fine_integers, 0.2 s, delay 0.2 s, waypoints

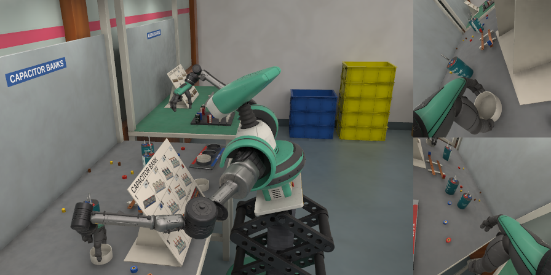R 522 -497 224, 2 0 -100, 77 64 2, 79, tips 15 -1 125, 24 94 125, 6 93 125, -10 40 66, -21 39 60. L 545 491 34, 0 -1 -100, -36 93 -1, 62, tips 15 -9 124, 24 -86 125, 6 -85 125, -9 -40 59, -21 -39 53. Base. Camera -2 1380 784, 19 -91 -36, -98 -19 -3
52178,-49660,22388,13220,28340,158,7910,1522,-60,12452,2385,9351,12547,641,9348,12536,-983,4023,6597,-2110,3868,5976,54457,49057,3442,-5824,30849,-180,6170,1517,-875,12448,2427,-8562,12543,598,-8528,12545,-942,-3986,5881,-2101,-3928,5336,0,0,0

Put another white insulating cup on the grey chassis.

52189,-49640,22371,13040,28433,118,7918,1531,-51,12455,2382,9370,12545,637,9367,12537,-985,4027,6550,-2127,3912,5938,54481,49057,3700,-5989,30812,-179,4670,1621,-3220,12149,2293,-7268,12451,603,-7233,12329,-948,-4071,5723,-2063,-3957,5239,-24,-41,-2
